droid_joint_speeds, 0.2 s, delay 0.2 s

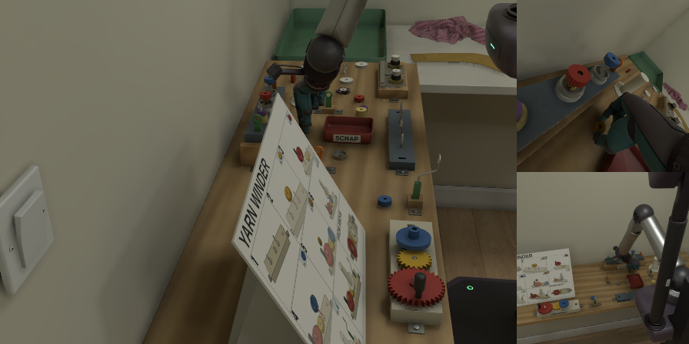R joints -15 61 3 95 114 -44 -36, 544 36 20, 0 0 -100, 34 -94 1, 11, tips 15 28 124, 15 64 125, 7 44 66, -9 41 58, -21 40 53. Torso joints 811. Base. Camera 407 1445 673, 15 -86 -48, -99 -15 -3

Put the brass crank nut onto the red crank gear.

[-0.20, -0.45, 0.13, 0.24, 0.16, -0.17, -0.22, 1.00, 0.000, 0.000, 0.000, 0.000, 0.000, 0.000, 0.000, 0.005, -0.007, 0.000, 0.000, 0.000, 0.000, 0.000, 0.000, -0.005, 0.000, 0.000, 0.00]
